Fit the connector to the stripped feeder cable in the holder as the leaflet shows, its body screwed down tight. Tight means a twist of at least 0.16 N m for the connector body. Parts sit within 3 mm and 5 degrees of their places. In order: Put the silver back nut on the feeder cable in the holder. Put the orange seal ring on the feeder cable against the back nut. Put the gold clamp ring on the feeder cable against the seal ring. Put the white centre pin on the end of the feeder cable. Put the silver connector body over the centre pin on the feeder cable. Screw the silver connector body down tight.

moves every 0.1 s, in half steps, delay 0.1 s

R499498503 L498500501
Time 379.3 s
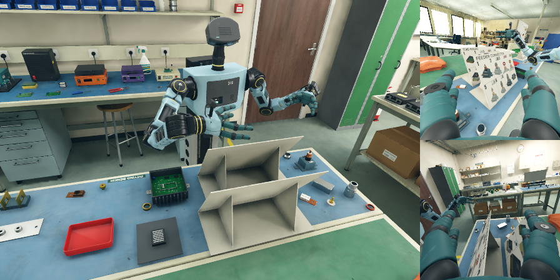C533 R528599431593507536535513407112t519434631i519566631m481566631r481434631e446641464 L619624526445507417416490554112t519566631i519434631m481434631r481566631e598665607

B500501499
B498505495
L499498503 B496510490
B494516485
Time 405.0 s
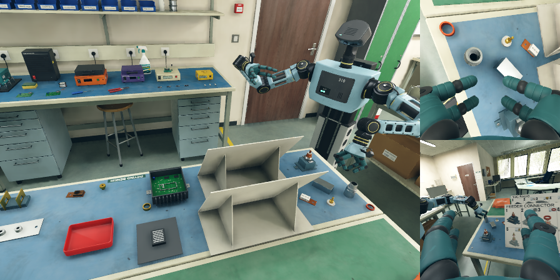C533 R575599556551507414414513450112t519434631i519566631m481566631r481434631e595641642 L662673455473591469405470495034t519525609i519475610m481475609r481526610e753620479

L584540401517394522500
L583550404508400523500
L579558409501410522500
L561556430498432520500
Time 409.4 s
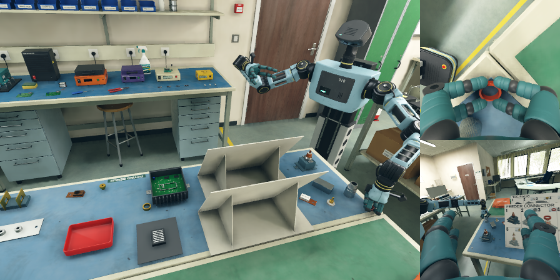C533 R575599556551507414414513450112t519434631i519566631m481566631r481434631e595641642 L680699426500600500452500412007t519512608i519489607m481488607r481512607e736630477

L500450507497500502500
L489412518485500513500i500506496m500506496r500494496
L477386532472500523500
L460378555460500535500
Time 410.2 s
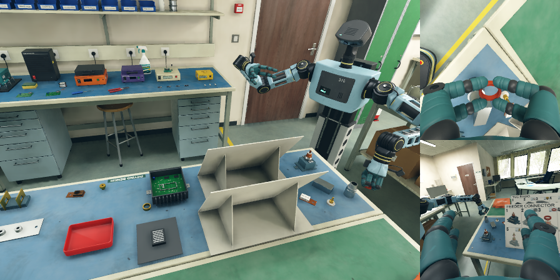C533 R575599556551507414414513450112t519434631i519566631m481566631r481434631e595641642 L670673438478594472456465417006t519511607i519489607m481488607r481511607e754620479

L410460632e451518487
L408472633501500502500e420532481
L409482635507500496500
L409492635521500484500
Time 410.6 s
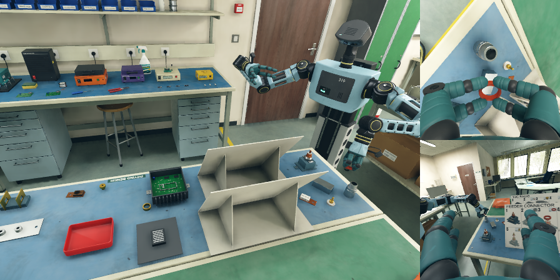C533 R575599556551507414414513450112t519434631i519566631m481566631r481434631e595641642 L657668456473591468458459419006t519511607i519489607m481488607r481511607e749622478

L411498634534500471500
L413506633544502463500
L416512631546502460500
L430518614537502467500
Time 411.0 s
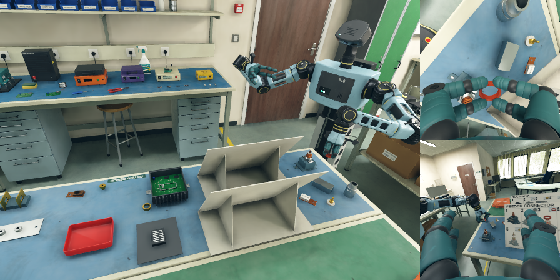C533 R575599556551507414414513450112t519434631i519566631m481566631r481434631e594641642 L643667477485597482454477414006t519511607i519490606m481488607r481511607e726628476

L446522591525502479500
L468526557
L486530529507500496500
L497530511
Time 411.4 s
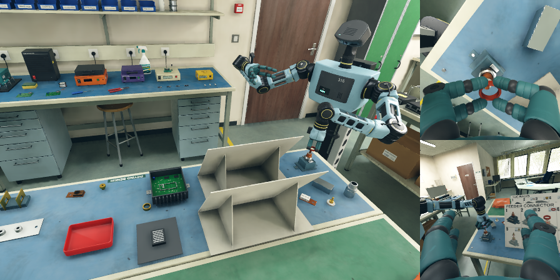C533 R574599556551507414414513450112t519434631i519566631m481566631r481434631e595641642 L633671493500600499452499413006t519511607i519490606m481488607r481511607e707632481

L501528502
hold
hold
L503502501
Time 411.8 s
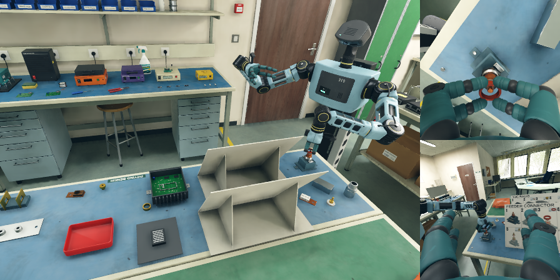C533 R575599556551507414414513450112t519434631i519566631m481566631r481434631e595641642 L633676494500600500452500412006t519511607i519490606m481488607r481511607e707633482

hold
L503500501
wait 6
L503500498
hold
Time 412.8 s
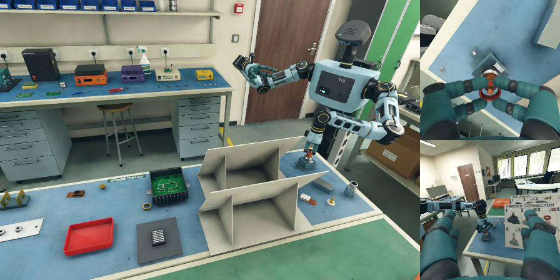C533 R575599556551507414414513450112t519434631i519566631m481566631r481434631e595641642 L633676494500600500452500412006t519511607i519490606m481488607r481511607e707633482

hold
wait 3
L504500500
L506502499
hold
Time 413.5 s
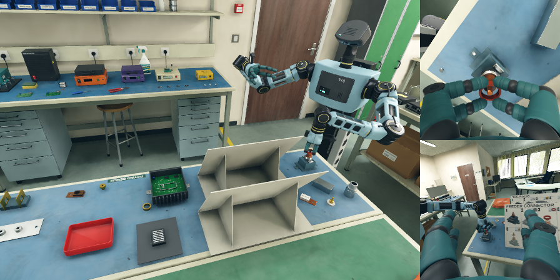C533 R575599556551507414414513450112t519434631i519566631m481566631r481434631e595641642 L633676494500600500452500412006t519511607i519490606m481488607r481511607e708633482

L504504500
L503504501
L503506501
L503506501
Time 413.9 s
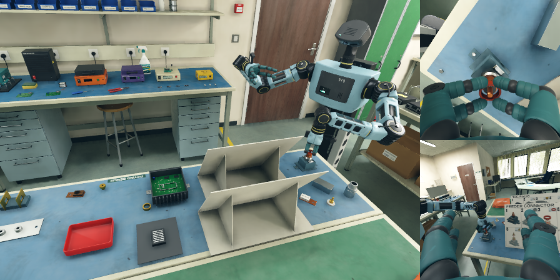C533 R575599556551507414414513450112t519434631i519566631m481566631r481434631e595641642 L633677494500600500452500412006t519511607i519490606m481488607r481511607e708634481

L503508501
L503510501
L503512501
L503512501
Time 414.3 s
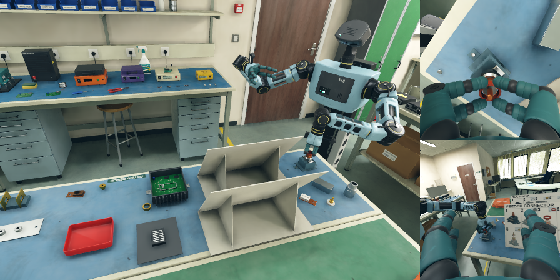C533 R575599556551507414414513450112t519434631i519566631m481566631r481434631e595641642 L633679494500600500452500412006t519511607i519490606m481488607r481511607e708634482

L503512501
L503512501
L503512501
L503512501
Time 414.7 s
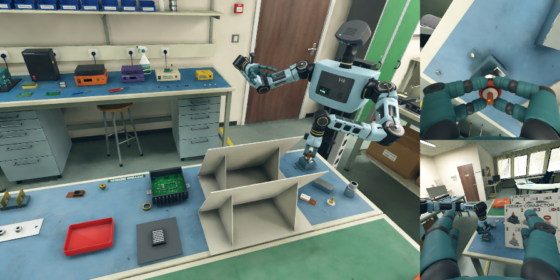C533 R575599556551507414414513450112t519434631i519566631m481566631r481434631e595641642 L633680494500600500452500412006t519511607i519490606m481488607r481511607e708635482

L503510501
L503510501
hold
hold
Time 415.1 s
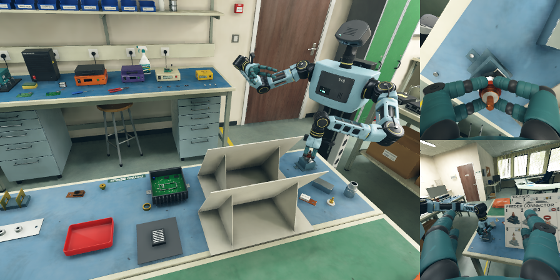C533 R575599556551507414414513450112t519434631i519566631m481566631r481434631e595641642 L633682494500600500452500412006t519511607i519490606m481488607r481511607e709635482

hold
Lt500498498i500504498m500505497r500496497
Lt500502500i500499500m500500499r500501500
Lt500507501i500493502m500494502r500507502
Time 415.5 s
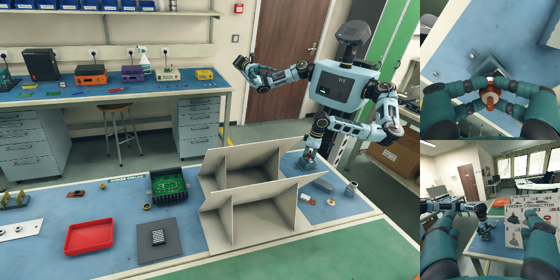C533 R575599556551507414414513450112t519434631i519566631m481566631r481434631e595641642 L633682494500600500452500412006t519512607i519489607m481488607r481512607e709635482

L502502499t500508501i500491502m500492502r500508502
Lt500507501i500491502m500492502r500508502
hold
Lt500501501i500498501m500498501r500502501
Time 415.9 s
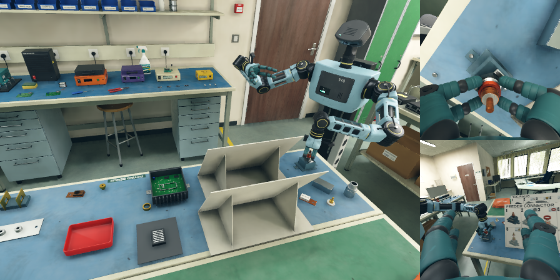C533 R575599556551507414414513450112t519434631i519566631m481566631r481434631e595641642 L633683494500600500452500412023t519520609i519481609m481481609r481519609e709636482

hold
Lt500499500
L503498501
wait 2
L503480501t500503500i500497500m500498500r500503500
L504456500498500501500
L512426493495502503500m500498500
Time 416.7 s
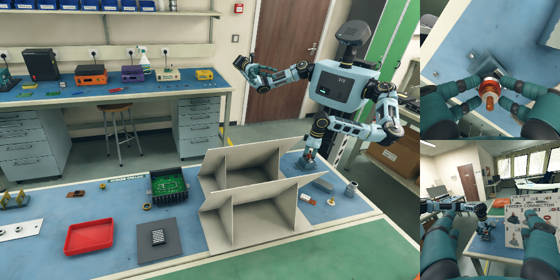C533 R575599556551507414414513450112t519434631i519566631m481566631r481434631e595641642 L633680494500600500452500412028t519522609i519478609m481478609r481522610e709635482

L526404485490506506500e519452477
L553394465475522517500e562436464
L584392445461538525500
L610398430453552527500
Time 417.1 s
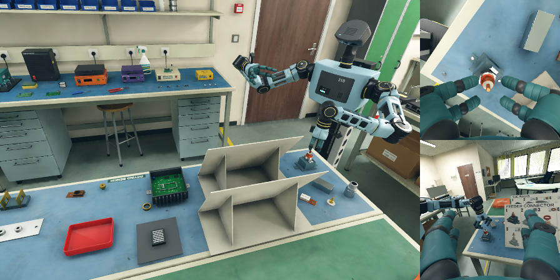C533 R574599556551507414414513450112t519434631i519566631m481566631r481434631e595641642 L637667490494599492447490416030t519523609i519477609m481477609r481523610e712629479

L624406422453562522500
L631414418459570510500
L632420417468574493500
L635426418475576480500
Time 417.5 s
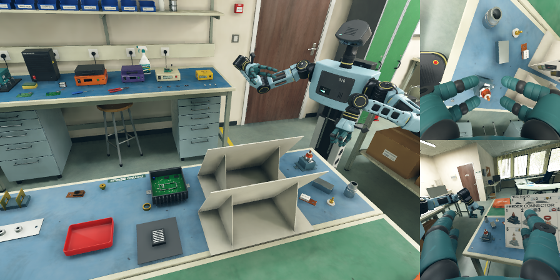C533 R575599556551507414414513450112t519434631i519566631m481566631r481434631e595641642 L656652477476594474425465443030t519523609i519477609m481477609r481523610e738619475

L637430417477576472500
L638436416478572462500
L640440415476566454500
L637448417472556451500
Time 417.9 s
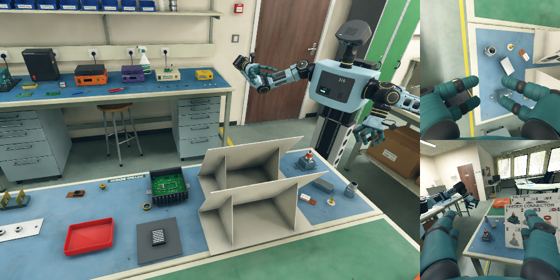C533 R575599556551507414414513450112t519434631i519566631m481566631r481434631e595641642 L677641464479593471405474482030t519523609i519477609m481477609r481523610e761610481

L630458421470546452500
L604476436475534464500
L575492454482524476500
L545500474489514485500
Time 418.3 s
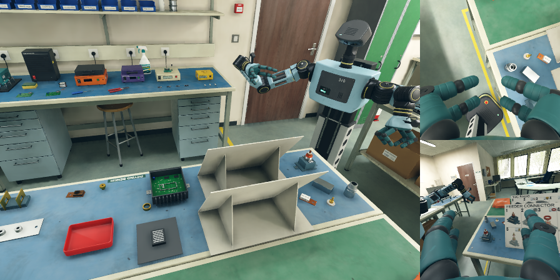C533 R575599556551507414414513450112t519434631i519566631m481566631r481434631e595641642 L697635451492591460401496510030t519523609i519477609m481477609r481524610e773604490

hold
hold
hold
hold
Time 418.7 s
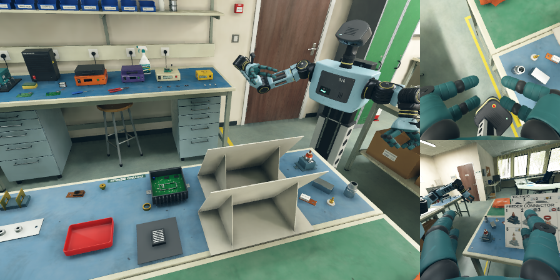C533 R575599556551507414414513450112t519434631i519566631m481566631r481434631e595641642 L700636449494591458401500513030t519523609i519477609m481477609r481524610e775604491

hold
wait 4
B500498500
L500498504 B501491500
B503482500
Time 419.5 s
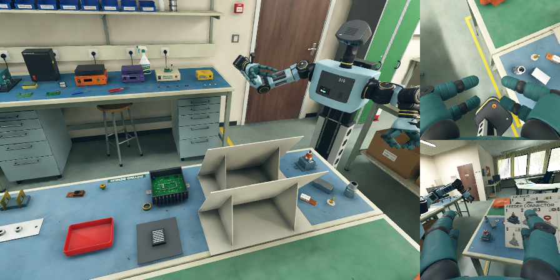C533 R574599556551507414414513450112t519434631i519566631m481566631r481434631e593641643 L700636449494591458401500513030t519523609i519477609m481477609r481524610e774604492

B505472500
L493496508 B506463500
B508455501
B509448501
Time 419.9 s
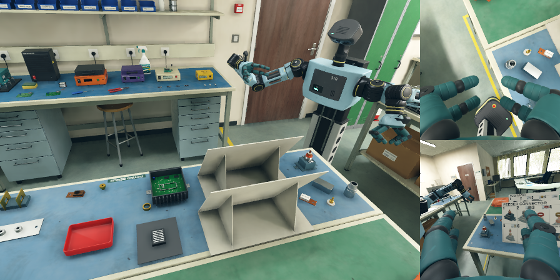C533 R562599567551507414414513450112t519434631i519566631m481566631r481434631e582641653 L687636460494591458401500513030t519523609i519477609m481477609r481524610e762604502

B510443501
B510439500
B510435500
B511433501
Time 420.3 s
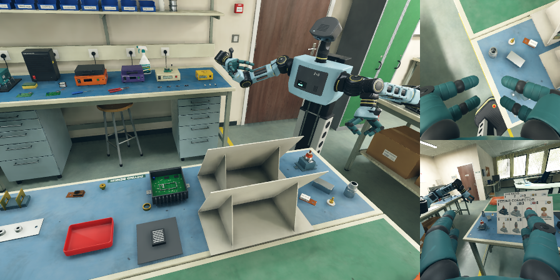C533 R543599584551507414414513450112t519434631i519566631m481566631r481434631e562641671 L668636478495591458401500513030t519523609i519477609m481477609r481524610e743604521

B511434501
B511435500
B510438500
B510442501
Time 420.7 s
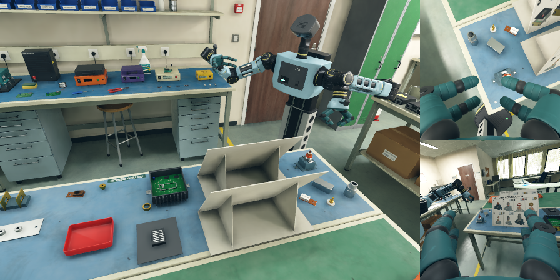C533 R523599601551507414414513450112t519434631i519566631m481566631r481434631e546641685 L649636495495591458401500513030t519523609i519477609m481477609r481524610e727604535

B509448501
B508455500
B506462500
B505471500
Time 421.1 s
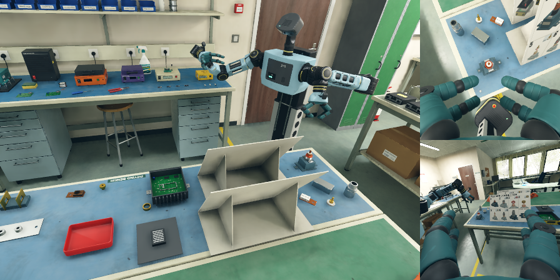C533 R505599617551507414414513450112t519434631i519566631m481566631r481434631e525641703 L631635511495591458401500513030t519523609i519477609m481477609r481524610e706604553

B503480501
B501490500
B501497500
B504499500
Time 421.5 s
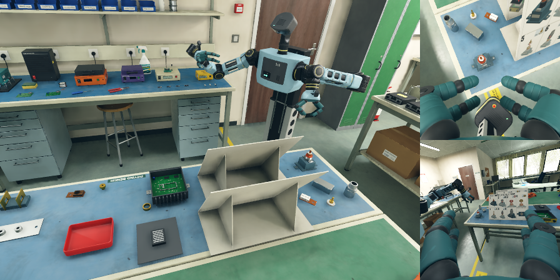C533 R501599621551507414414513450112t519434631i519566631m481566631r481434631e521641707 L627635515495591458401500513030t519523609i519477609m481477609r481524610e702604557

B508498500
B513496500
B517494500
B521493500
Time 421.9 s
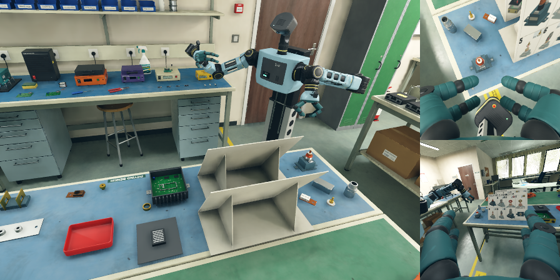C533 R498599618551507414414513450112t519434631i519566631m481566631r481434631e518641705 L624636513495591458401500513030t519523609i519477609m481477609r481524610e699604556

B525492500
B528491501
B532489501
B536488500
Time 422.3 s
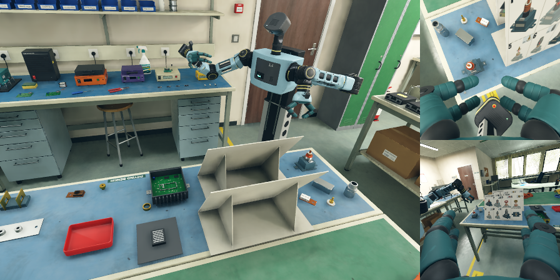C533 R487599614551507414415513450112t519434631i519566631m481566631r481434631e507641701 L613636508495591458401500512030t519523609i519477609m481477609r481524610e689604552

B539487500
B542486500
B545485500
B548484500
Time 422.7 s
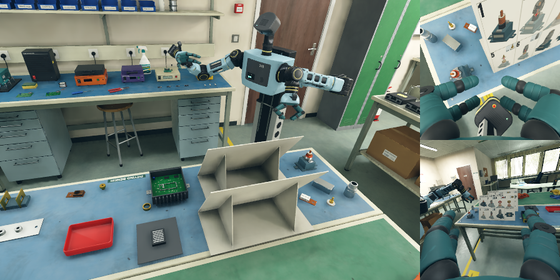C533 R469599608551507414415513450112t519434631i519566631m481566631r481434631e491641695 L595636502495591458401500512030t519523609i519477609m481477609r481524610e672604546

B551483500
B553482500
B555482500
B557481501
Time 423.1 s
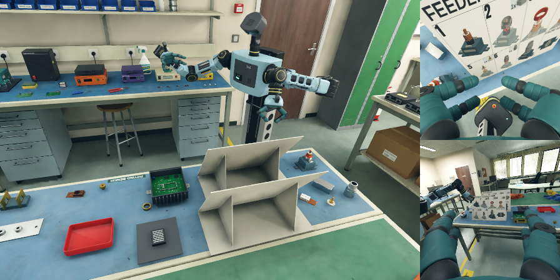C533 R444599598551507414415513450112t519434631i519566631m481566631r481434631e463641684 L570636492495591458401500512030t519523609i519477609m481477609r481524610e645604535

B559481501
B560480500
B561480500
B562479500
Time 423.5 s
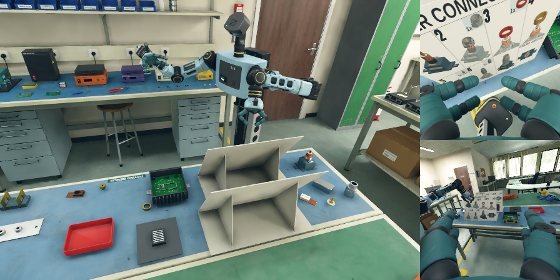C533 R419599588551507415415513450112t519434631i519566631m481566631r481434631e438641674 L545636483495591458401500512030t519523609i519477609m481477609r481524610e620604526

B563479500
B563479501
B563479501
B562479500
